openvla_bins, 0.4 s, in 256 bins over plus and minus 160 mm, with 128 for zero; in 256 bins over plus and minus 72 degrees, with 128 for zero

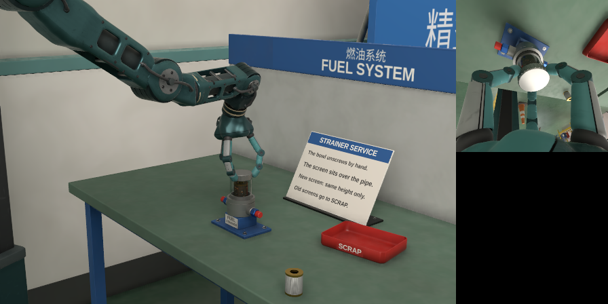R 30 55 1493, 14 99 6, 56 -3 -83, 50, tips 0 -31 152, 30 18 152, -29 17 152. Base. Camera 567, 0 -97 -25

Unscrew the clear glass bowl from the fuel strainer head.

128 128 128 128 47 107 60 128 128 128 128 128 128 128 128 128 128 128 128
